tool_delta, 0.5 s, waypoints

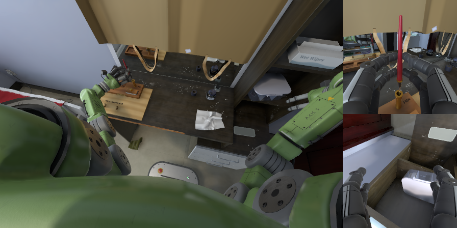R 597 475 294, 46 84 29, -88 46 9, 126, tips 18 -74 147, 18 74 147, -18 74 147, -18 -74 147. L -262 586 584, 68 0 73, 73 -1 -68, 4, tips 19 10 146, 18 -10 147, -18 -11 148, -18 11 147. Base. Camera 769, 0 89 45, 100 0 0

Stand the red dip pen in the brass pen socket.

R500500500500500500500 L493500505501500501496t500494498i500510496m500512495r500487494 B500500500
